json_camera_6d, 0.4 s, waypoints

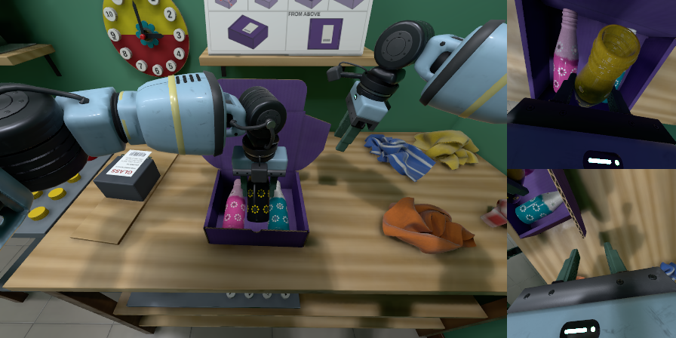R 217 -74 484, -18 65 74, 21 -71 68, 46. L 12 54 481, -1 73 68, 100 2 -2, 54. Base. Head 0 43. Camera 1249, 0 -73 -68
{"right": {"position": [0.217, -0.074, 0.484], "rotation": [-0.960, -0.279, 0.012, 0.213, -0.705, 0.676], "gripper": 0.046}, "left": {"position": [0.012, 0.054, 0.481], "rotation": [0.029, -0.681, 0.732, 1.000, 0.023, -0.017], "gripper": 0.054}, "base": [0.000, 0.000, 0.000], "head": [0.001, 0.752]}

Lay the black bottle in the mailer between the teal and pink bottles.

{"right": {"position": [0.217, -0.074, 0.484], "rotation": [-0.960, -0.279, 0.012, 0.213, -0.706, 0.676], "gripper": 0.046}, "left": {"position": [0.012, 0.087, 0.516], "rotation": [0.037, -0.681, 0.731, 0.999, 0.029, -0.024], "gripper": 0.048}, "base": [0.000, 0.000, 0.000], "head": [-0.002, 0.751]}
